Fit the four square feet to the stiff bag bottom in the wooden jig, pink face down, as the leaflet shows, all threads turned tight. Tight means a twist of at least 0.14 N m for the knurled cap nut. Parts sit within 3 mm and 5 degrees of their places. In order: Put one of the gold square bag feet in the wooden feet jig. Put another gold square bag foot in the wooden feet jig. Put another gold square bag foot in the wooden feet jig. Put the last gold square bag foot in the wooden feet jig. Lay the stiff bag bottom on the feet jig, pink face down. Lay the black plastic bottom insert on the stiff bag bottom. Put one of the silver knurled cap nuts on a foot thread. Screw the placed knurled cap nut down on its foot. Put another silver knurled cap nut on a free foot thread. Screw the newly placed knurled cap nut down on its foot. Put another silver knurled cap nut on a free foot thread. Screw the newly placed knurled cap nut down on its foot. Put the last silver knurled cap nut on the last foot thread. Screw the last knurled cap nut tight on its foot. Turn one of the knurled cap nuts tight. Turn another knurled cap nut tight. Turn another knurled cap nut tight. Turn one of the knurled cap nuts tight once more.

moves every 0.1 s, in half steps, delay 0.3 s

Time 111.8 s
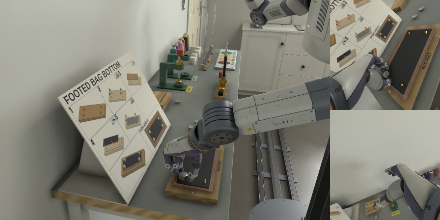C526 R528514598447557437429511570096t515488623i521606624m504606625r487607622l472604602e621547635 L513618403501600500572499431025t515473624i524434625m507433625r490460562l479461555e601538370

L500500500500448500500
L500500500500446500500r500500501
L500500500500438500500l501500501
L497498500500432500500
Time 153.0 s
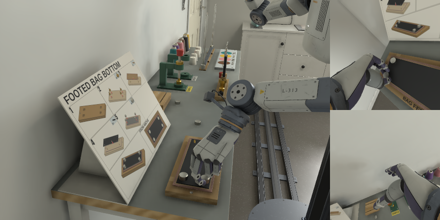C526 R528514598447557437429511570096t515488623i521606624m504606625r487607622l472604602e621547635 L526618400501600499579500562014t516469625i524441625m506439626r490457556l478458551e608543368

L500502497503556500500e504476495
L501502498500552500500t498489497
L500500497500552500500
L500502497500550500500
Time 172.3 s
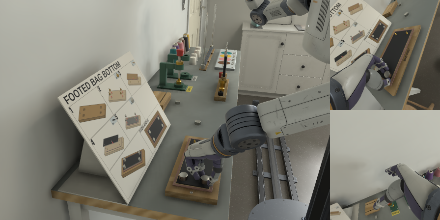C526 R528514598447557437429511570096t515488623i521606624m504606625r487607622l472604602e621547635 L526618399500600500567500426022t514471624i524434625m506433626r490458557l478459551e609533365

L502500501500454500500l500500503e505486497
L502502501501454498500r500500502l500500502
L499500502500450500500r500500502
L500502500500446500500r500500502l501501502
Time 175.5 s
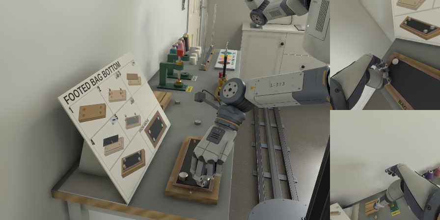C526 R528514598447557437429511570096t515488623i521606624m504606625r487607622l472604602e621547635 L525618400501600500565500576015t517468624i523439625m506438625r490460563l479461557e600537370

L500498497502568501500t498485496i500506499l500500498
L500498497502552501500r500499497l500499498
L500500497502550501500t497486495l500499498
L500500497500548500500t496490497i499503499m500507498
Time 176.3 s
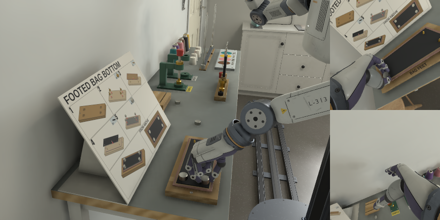C526 R528514598447557437429511570096t515488623i521606624m504606625r487607622l472604602e621547635 L526618400500600500595500469013t517467624i524440625m506437626r490459557l479459552e614528363

L497500498500548500500t496491497i500503499m500506497
L497500498500560500500m500506498e488532508
L498498499500574500500t497490497i499504499
L498500499501586498500t497489497m499507498
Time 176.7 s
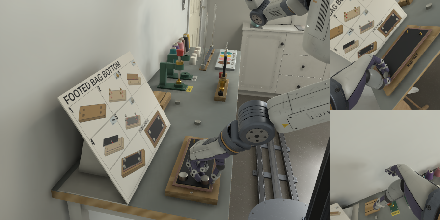C526 R528514598447557437429511570096t515488623i521606624m504606625r487607622l472604602e621547635 L526618400500600500580500440015t516468624i524439625m507438625r490458556l478458551e612529364

L497500498501600498500t497489497m499508497
L497500498500614500500
L496500499500620500500t497491497m500507497
L497500500498618499500t497492498
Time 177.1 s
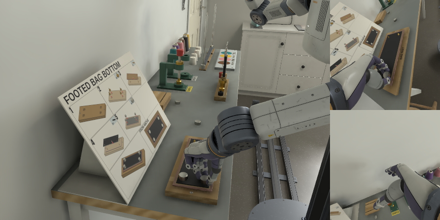C526 R528514598447557437429511570096t515488623i521606624m504606625r487607622l472604602e621547635 L526618399500600500538500407014t516468624i524440625m506438626r490457556l478458551e607535367

L497500500500618497500t496493498i499503499m500506498e406512576
L497500500500620497500t496494498
L497498500497620498500i500502499m500505498e429492566
L499498502497610498500t497494498
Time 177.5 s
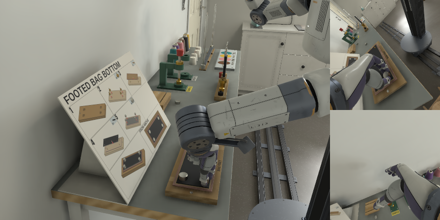C526 R528514598447557438429511570096t515488623i521606624m504606625r487607622l472604602e621547635 L526618399499600501456500410014t516468624i524440625m506438626r490457556l478458551e589542378

L497498500497568498500r500500501
hold
L500498500498504499500t498493498m500506498
Lt498492498m500507498
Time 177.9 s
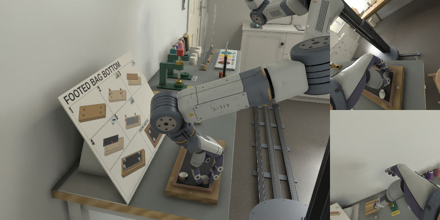C526 R527514598447557438429511570096t515488623i521606624m504606625r487607622l472604602e621547635 L526618399500600501405500468015t515468624i524440625m506437626r490457556l478458551e575542390

Lt499492498r500500499
L499498502499498502500t499496499i500501500m500503499
L499500502499494502500t500501500i500499500m500500499r500500501
L500500500500464500500t500503500i500498500m500498500r500500501
L500500500500420500500t500504500i500496500m500496500
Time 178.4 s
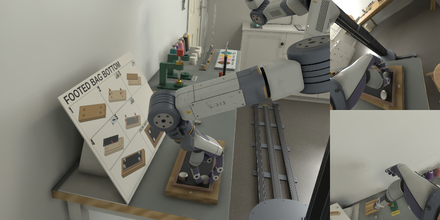C526 R528514598447557438429511570096t515488623i521606624m504606625r487607622l472604602e621547635 L526618399501600501404501472015t514468624i524440625m507437626r490457557l478458551e574542391

L501502498500390500500i500497500e547502451
L502500497500382500500m500498500
L502500497502380501500
L503498500502378501500e593486425
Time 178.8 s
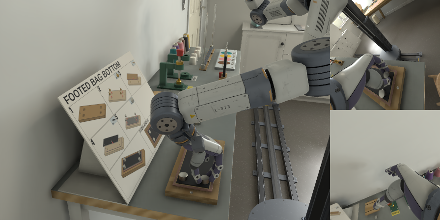C526 R527514599447557437429511570096t515488623i521606624m504606625r487607622l472604602e621547635 L525618400500600500415500447020t515471624i524437625m507435626r490457557l478458551e577543389

L502498501502378501500
L502500501502380501500
L503500500502392501500
L502498501502412501500e558462469
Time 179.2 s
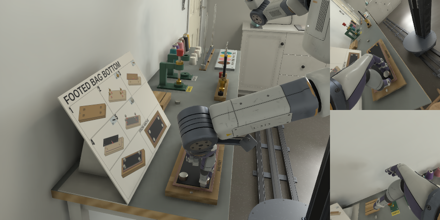C526 R528514598447557437429511570096t515488623i521606624m504606625r487607622l472604602e621547635 L525618399500600500485500401023t515472624i524435625m507433626r490457557l478458551e593541375

L502500501499424502500
L502502501499430502500
L502502501502442501500r500501501l500501501
L500500503502450501500i500499500r500502502l500500502
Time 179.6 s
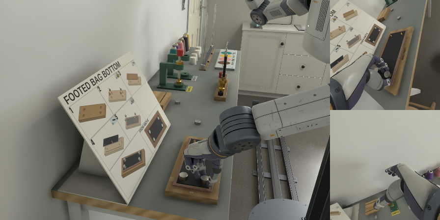C526 R528514598447557437429511570096t515488623i521606624m504606625r487607622l472604602e621547635 L526618399500600500557500418023t515472624i524435625m507433626r490457557l478458551e609535366

L502500501500452500500r500501504l500501503
L499500502500452500500m500500499r500501504
L500500500500452500500t500501500i499499500l501502505e501492498
L500500500500448500500r500500502
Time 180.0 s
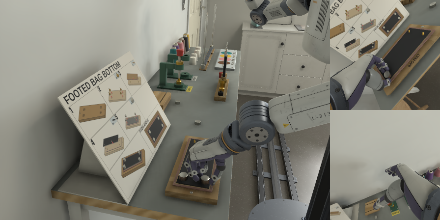C526 R528514598447557437429511570096t515488623i521606624m504606625r487607622l472604602e621547635 L526618399500600500587500450023t515472624i524435625m507433626r490458558l478459552e614530363

L498498499500444500500r500500502l500500503
L497500500500442500500r500500502l500500502
L497500500500438500500r500500502
L499500502500418500500r500500502
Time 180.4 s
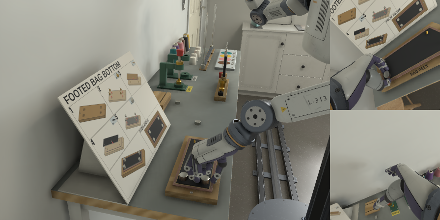C526 R527514598447557437429511570096t515488623i521606624m504606625r487607622l472604602e621547635 L526618400500600500598500483025t514473624i524434625m507433625r490459562l479461557e614529363

L497500500500396500500r500500502l501500501
L496500502499384502500
L497500500499380502500r500501501e417538546
L500502500500378500500
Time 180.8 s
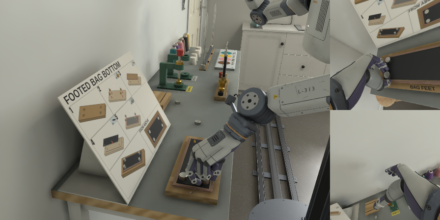C526 R528514598447557438429511570096t515488623i521606624m504606625r487607622l472604602e621547635 L526618399500600500595500530025t514473624i523434625m507433625r490459564l478461559e611533365

L498500499500378497500
L500502500500378497500
L500500503500384497500e438532558
L502502504500422497500
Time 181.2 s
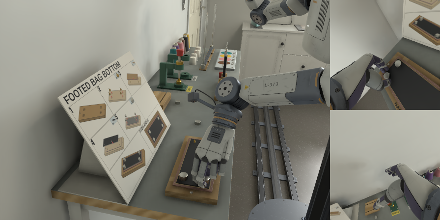C526 R528514598447557438429511570096t515488623i521606624m504606625r487607622l472604602e621547635 L525618400499600500551501586025t514473624i523434625m507433625r490460566l479461559e596540373

L499500502501468498500
hold
L501500498500500500500
hold
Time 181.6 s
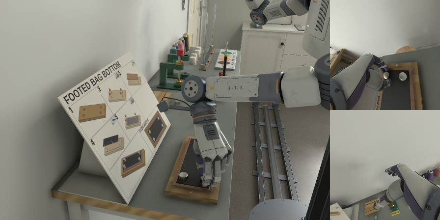C526 R527514598447557438429511570096t515488623i521606624m504606625r487607622l472604602e621547635 L525618400500600499467501594025t514473624i523433625m507433625r490460566l479461559e584547383

L499500502t501496500i500504500m500505500
L499500502500502500500
L500500500500508500500t500496500
L500500500500516500500t500499500i500501500m499500500
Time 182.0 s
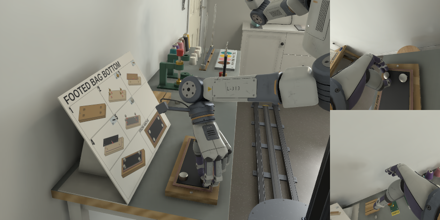C526 R528514598447557438429511570096t515488623i521606624m504606625r487607622l472604602e621547635 L525618399500600499465501594025t514473624i523433625m507433625r490460566l479461559e584547384

L500500500500540500500t501495499i500501500m499503499r500500499
L500500500500576500500t501488497i499505499m499506498r500500497l500500497
L501500498500606500500t501486496i499506498m500507497
L503500500500618500500t500486496i499506498m500508497r500500497e567458441
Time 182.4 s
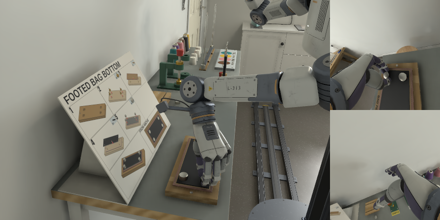C526 R528514598447557437429511570096t515488623i521606624m504606625r487607622l472604602e621547635 L525618400500600499470501595018t515470624i523437625m507437625r490460566l479461559e585547383

L504500498502618501500t500485495i500506498m500509497r500500497l501499498
L502500497502618501500t499484495l501499498
L502500497500616500500r500500497l501499498
L501500498500616500500t498486496i499504499r500500497l500500498
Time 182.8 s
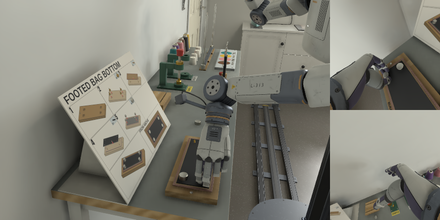C526 R528514598447557437429511570096t515488623i521606624m504606625r487607622l472604602e621547635 L525618400500600499536501593014t517468624i523440624m506438625r490460563l479461557e594541374

L501500496502604501500t498488496m500507497l500500498e549462477
L499498494502580501500t497489496i499503499r500499497l500500498
L498498496502560501500t497490497m500506497l500499498
L500500497502552501500t497491497i499503499
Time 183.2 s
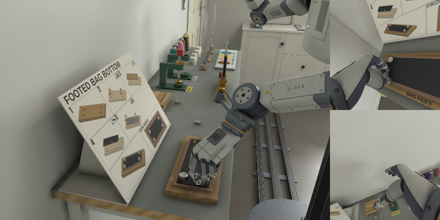C526 R528514598447557437429511570096t515488623i521606624m504606625r487607622l472604602e621547635 L526619400501600499593500536013t517467624i524440624m506438625r490460560l479460554e610534365

L498500496502550501500r500499499l500499499
L498500496500548500500l500499499
L498500496500546500500t498490497r499499499
L498500496500546500500t498489497i500504499m500507498r499499499
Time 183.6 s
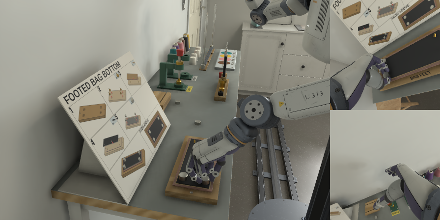C526 R527514598447557437429511570096t515488623i521606624m504606625r487607622l472604602e621547635 L526618400500600500599500486014t516468624i524440625m506438625r490459557l479459552e614529363

L497500495500544500500t498488496m500508497r499498499
L497498498501544498500
L497500498501552498500t497489497e487524507
L497500498503568500500
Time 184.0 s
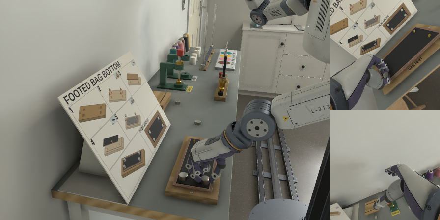C526 R528514598447557437429511570096t515488623i521606624m504606625r487607622l472604602e621547635 L526619400500600499589500454014t516468624i523439625m506438625r490458556l478458551e613529363

L497500498503580500500
L496498499503592500500t498491497m500507497
L496500499500606500500
L496500499500616500500t498492498i499503499m500506498
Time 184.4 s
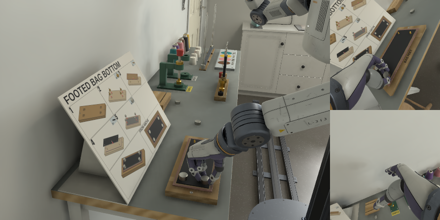C526 R528514598447557437429511570096t515488623i521606624m504606625r487607622l472604602e621547635 L526619399500600499564499423014t516468624i524439625m506438625r490457556l478458551e610533365

L496500499501618498500e400524568
L494498501500620497500
L496498502500618497500
L496500502500618497500
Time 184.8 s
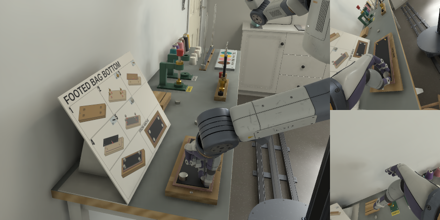C526 R528514598447557438429511570096t515488623i521606624m504606625r487607622l472604602e621547635 L526619399499600500497500400014t515468624i524439625m506438625r490457556l478458551e596540372

L497500500498618499500t498493497e438494558
L498498503498590499500t498494498i499503499m500505498
L499498502500544497500
L499498502t499492498m500506497
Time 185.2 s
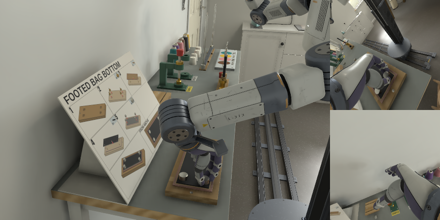C526 R527514598447557438429511570096t515488623i521606624m504606625r487607622l472604602e621547635 L526619399499600501430500429015t515468624i524439625m506437626r490457556l478458551e579543387

Lt499490497i499504499m500507497
Lt499489497
Li499505499m499508497
hold
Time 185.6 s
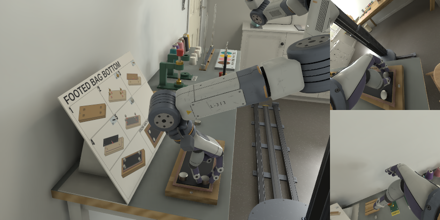C526 R528514598447557437429511570096t515488623i521606624m504606625r487607622l472604602e621547635 L526619399500600501404501473015t515468624i523439625m507437626r490457556l478458551e574541391

hold
hold
L500498503499496502500t499493498i500503499m500505498
L500500503499484502500t500498500i500501500m500501500
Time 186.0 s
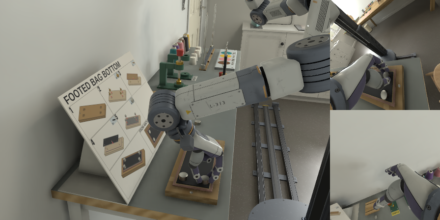C526 R528514598447557437429511570096t515488623i521606624m504606625r487607622l472604602e621547635 L525618399501600500404501473014t515468624i523439625m506438625r490457556l478458551e574541392

L499500502500446500500t500501500i500499500m500499500
L500500500500406500500t500503500i500496500m500496500
L500500500502384501500t500503500e553500443
L501500498502380501500
L502500497502380501500t500501500
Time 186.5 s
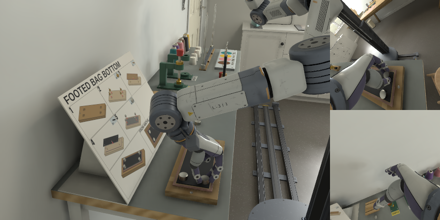C526 R528514598447557437429511570096t515488623i521606624m504606625r487607622l472604602e621547635 L525618400500600500410500457016t515469624i524438625m506437626r490457556l478458551e575542390

L503500500502380501500
L503498500502378501500i500499500r500501502l500501501e596470434
L503498500502382501500t500501500
L503500500502400501500r500502506l501502505
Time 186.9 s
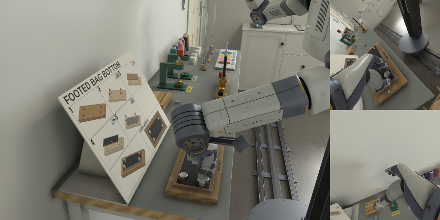C526 R527514598447557437429511570096t515488623i521606624m504606625r487607622l472604602e621547635 L525619400500600500462500408022t515472624i524435625m506434625r490457556l478458551e589541377

L503502502500418500500i500499500r500501504l501501503
L502502501499428502500t500501500l501502504e534472483
L502500501499436502500r500500502l501502503
L502498501502444501500
